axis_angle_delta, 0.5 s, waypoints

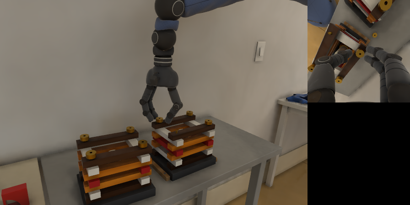R 708 -171 178, 0 1 -100, 97 26 1, 36, tips 0 -30 177, 15 30 179, -15 28 178. Base. Camera 261 379 456, 63 -72 -31, -75 -66 2

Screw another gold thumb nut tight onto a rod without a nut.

position: 0.1 -0.1 0.1; rotation: -0.01 -0.03 1.00 13.6; gripper: 3.4; thumb: 0.0 0.1 0.0; index: 0.0 -0.3 -0.1; middle: 0.0 0.0 0.0
